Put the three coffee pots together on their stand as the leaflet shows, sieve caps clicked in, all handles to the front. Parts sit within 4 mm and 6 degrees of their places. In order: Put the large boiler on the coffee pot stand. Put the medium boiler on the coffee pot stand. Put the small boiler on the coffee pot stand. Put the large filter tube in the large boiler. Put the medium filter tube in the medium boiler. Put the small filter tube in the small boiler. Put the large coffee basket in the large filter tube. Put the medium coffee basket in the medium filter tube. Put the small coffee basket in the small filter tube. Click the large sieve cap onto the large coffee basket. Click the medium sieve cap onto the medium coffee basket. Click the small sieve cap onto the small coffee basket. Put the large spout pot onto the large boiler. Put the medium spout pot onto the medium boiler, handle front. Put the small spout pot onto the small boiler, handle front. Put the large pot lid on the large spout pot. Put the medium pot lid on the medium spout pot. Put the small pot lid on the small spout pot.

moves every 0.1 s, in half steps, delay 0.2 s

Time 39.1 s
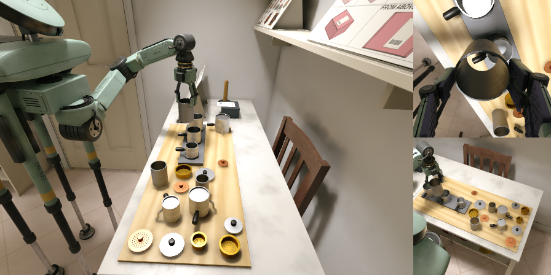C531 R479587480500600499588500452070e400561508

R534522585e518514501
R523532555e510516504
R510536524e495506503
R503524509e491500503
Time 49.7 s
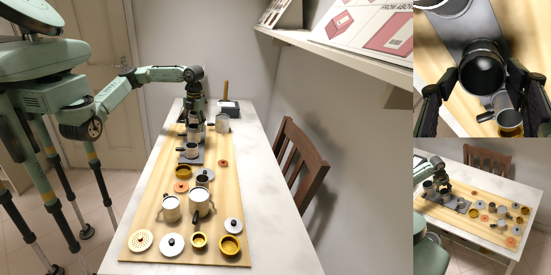C531 R487617471500600500588500452070e407571510

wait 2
R502472490
R504448476500500500503
R507444448e524464480
R511458423e539464472
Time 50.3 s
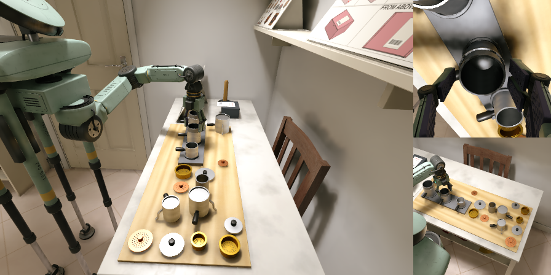C531 R487614471500600500588500452072e407570509

R516472407e550470468
R515482399e555474465
R513490397e555478463
R515496397e558482459
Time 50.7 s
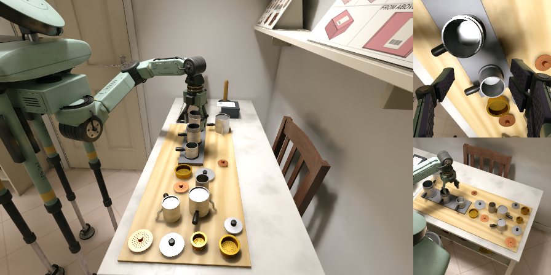C531 R490604453500600500588500452075e418562502

R515500399e556484457
R515502397e561490451
R515504401e568516455
R515504399e571520449
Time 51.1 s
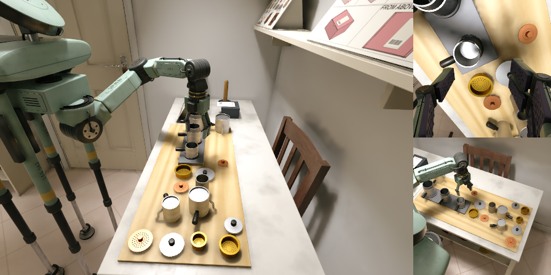C531 R492603433499600500588501452075e428558494

R517508401e560506445
R515512401e553496438
R515516399e552498434
R514522407e547502437
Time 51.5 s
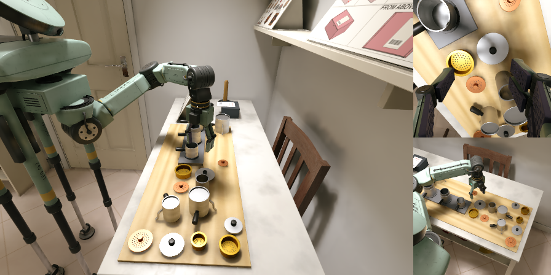C531 R495605412499600500588501452075e442560483

R510530427e537508451
R506536450e525514470
R504526474
hold
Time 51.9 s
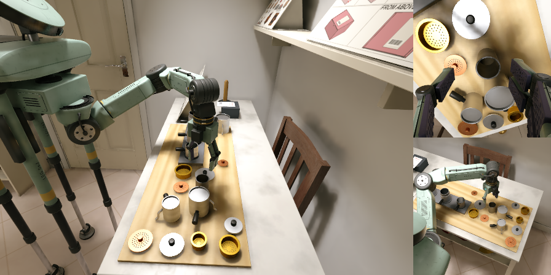C531 R498610391499600501588501452075e454561467

hold
hold
R500526500500500500485
R500552500
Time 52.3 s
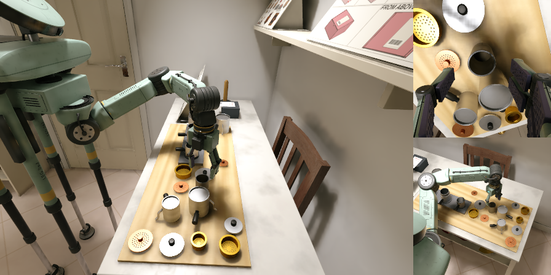C531 R499612389500600500588500452075e455562467

R500556500e505522509
R500544502500500498486e501512508
R498526500
R500512500
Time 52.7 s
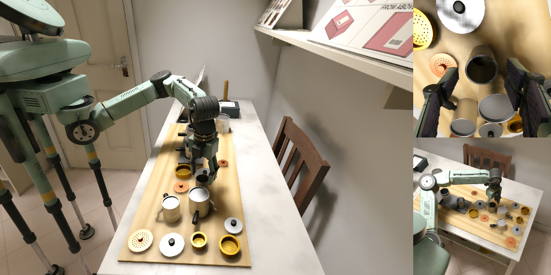C531 R499621389499600500588501452061e456565468

hold
hold
R500500500498500500482
hold
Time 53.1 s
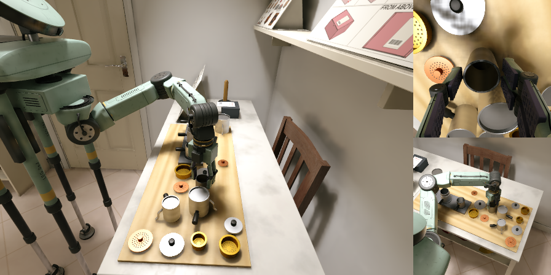C531 R498624389500600500588500452054e456567468

hold
hold
hold
hold
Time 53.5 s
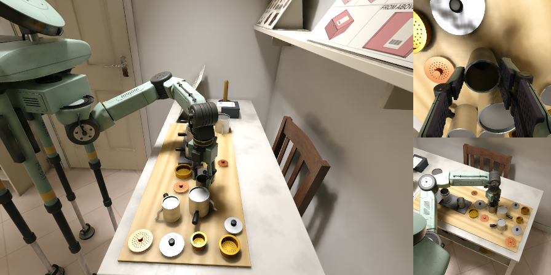C531 R498625389500600500588499452047e456567469

hold
hold
R499474508
R495450519
